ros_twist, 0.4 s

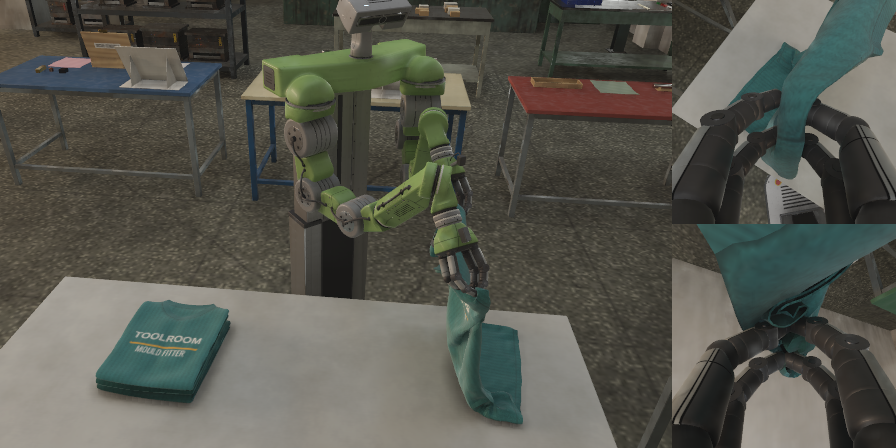R 686 -164 426, 66 -9 -74, 14 99 0, 0, tips 18 0 146, 18 8 148, -18 6 146, -18 -5 146. L 417 59 426, 63 -11 -77, -18 -98 0, 0, tips 18 6 147, 18 -8 148, -18 -7 148, -18 4 146. Base. Camera 1313 -945 1160, -71 48 -51, 55 83 1

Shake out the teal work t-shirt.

right_twist: {linear: {x: -0.066, y: -0.076, z: -0.092}, angular: {x: 0.06, y: 0.18, z: -0.22}}
right_gripper: {position: 0.000}
right_thumb: {thumb_x: 0.000, thumb_y: 0.000, thumb_z: 0.000}
right_index: {index_x: 0.000, index_y: 0.000, index_z: 0.000}
right_middle: {middle_x: 0.000, middle_y: 0.000, middle_z: 0.000}
right_ring: {ring_x: 0.000, ring_y: 0.000, ring_z: 0.000}
left_twist: {linear: {x: -0.067, y: -0.075, z: -0.091}, angular: {x: 0.05, y: 0.23, z: -0.14}}
left_gripper: {position: 0.000}
left_thumb: {thumb_x: 0.000, thumb_y: 0.000, thumb_z: 0.000}
left_index: {index_x: 0.000, index_y: 0.000, index_z: 0.000}
left_middle: {middle_x: 0.000, middle_y: 0.000, middle_z: 0.000}
left_ring: {ring_x: 0.000, ring_y: 0.000, ring_z: 0.000}
cmd_vel: {linear: {x: 0.000, y: 0.000}, angular: {z: 0.000}}
